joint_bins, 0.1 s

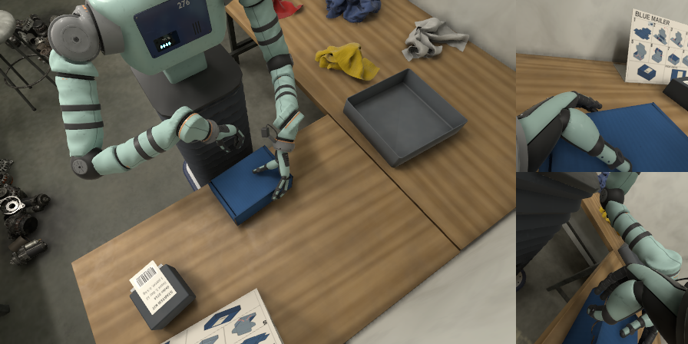R joints 36 36 -53 124 75 -81 4, 316 -13 944, 17 0 -99, -3 100 0, 18, tips 13 24 104, 18 54 105, 3 55 105. L joints 19 13 -23 97 53 -65 73, 471 9 916, -7 -79 -60, -98 -7 20, 81, tips 13 11 103, 18 -89 104, 3 -89 106. Torso joints 339. Base. Camera 791 -159 1710, -41 19 -89, 53 84 -6

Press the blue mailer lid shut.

128 128 128 128 128 128 128 59 128 128 128 128 128 128 128 128 128 128 128 128 127 128 129 127 255 128 128 128 128 128 128 128 128 128 128 128 128 128
